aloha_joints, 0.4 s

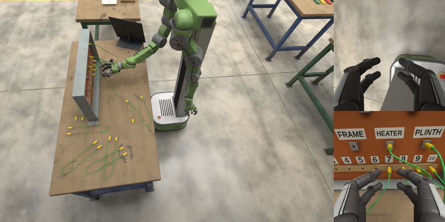R joints -34 -9 33 59 102 41 -26, 628 16 958, 95 0 -31, 1 -100 0, 34, tips 18 -25 146, 18 25 147, -18 25 147, -18 -25 147. L joints -17 -43 24 20 0 -21 -153, -147 275 571, -27 11 -96, 96 1 -27, 40, tips 18 28 147, 18 -28 147, -18 -28 147, -18 28 147. Torso joints 824. Base. Camera 344 1073 2112, -14 -48 -87, -99 15 8
[-0.296, -0.756, 0.423, 0.352, -0.001, -0.367, -2.670, 0.32, 0.018, 0.028, 0.147, 0.018, -0.028, 0.147, -0.018, -0.028, 0.147, -0.018, 0.028, 0.147, -0.600, -0.159, 0.583, 1.036, 1.776, 0.714, -0.446, 0.27, 0.018, -0.025, 0.146, 0.018, 0.025, 0.147, -0.018, 0.025, 0.147, -0.018, -0.025, 0.147, 0.824, 0.000, 0.000, 0.000]

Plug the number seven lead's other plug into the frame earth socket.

[-0.310, -0.747, 0.413, 0.345, 0.017, -0.358, -2.680, 0.32, 0.018, 0.028, 0.147, 0.018, -0.028, 0.146, -0.018, -0.028, 0.146, -0.018, 0.028, 0.146, -0.608, -0.152, 0.581, 1.031, 1.769, 0.724, -0.445, 0.27, 0.018, -0.025, 0.146, 0.018, 0.025, 0.147, -0.018, 0.026, 0.147, -0.018, -0.025, 0.147, 0.824, 0.002, 0.039, 0.115]
